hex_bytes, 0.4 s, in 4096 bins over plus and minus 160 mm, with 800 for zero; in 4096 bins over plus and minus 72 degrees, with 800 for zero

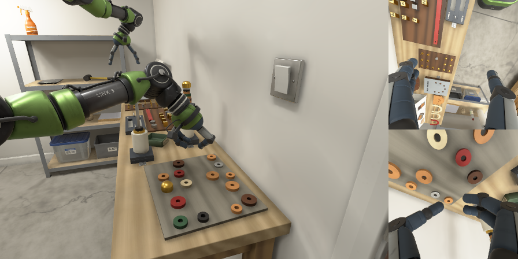R -2 291 606, 16 92 35, -89 -1 45, 32, tips 0 -25 129, 12 24 131, -12 24 131. L -387 86 1259, 0 100 0, -92 0 -40, 126, tips 0 75 145, 12 -74 147, -12 -74 147. Base. Camera 383, 0 36 93, 100 0 0

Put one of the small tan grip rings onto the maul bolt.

7934DE8EA8B180D9A1BFC800800800800800800800800800800800800800800800000800800800800800800800800800800800800
